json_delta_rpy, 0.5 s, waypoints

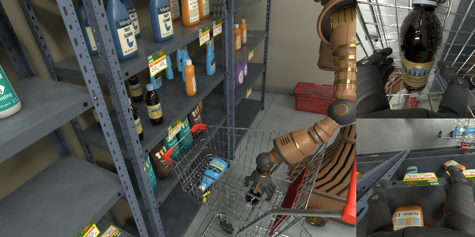R 666 39 1306, 0 0 -100, 0 100 0, 126, tips 0 -75 145, 23 74 147, 0 74 147, -23 74 147. L 281 572 574, 13 -14 -98, 99 -7 14, 98, tips 0 59 145, 23 -57 147, 0 -57 147, -23 -57 147. Camera 74 1415 1547, 51 -68 -52, -84 -53 -13

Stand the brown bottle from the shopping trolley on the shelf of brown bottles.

{"right": {"position": {"x": -0.2, "y": -0.1, "z": 0.0}}, "left": {"position": {"x": 1.0, "y": -0.4, "z": -8.9}, "rotation": {"roll": 0.0, "pitch": 0.1, "yaw": 0.0}, "grip": 0.74, "thumb": {"thumb_x": 0.0, "thumb_y": -5.0, "thumb_z": 0.0}, "index": {"index_x": 0.0, "index_y": 3.0, "index_z": 0.0}, "middle": {"middle_x": 0.0, "middle_y": 3.0, "middle_z": 0.0}, "ring": {"ring_x": 0.0, "ring_y": 3.0, "ring_z": 0.0}}}
